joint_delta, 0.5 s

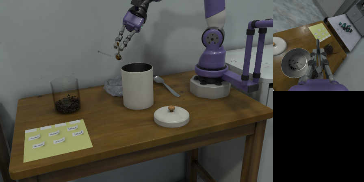R joints 39 -2 122 -55 25 115, 339 -21 214, 65 43 -63, 75 -52 42, 7. Camera 566 821 419, -29 -87 -39, -94 33 -4

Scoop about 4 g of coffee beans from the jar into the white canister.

R477541438526504534493
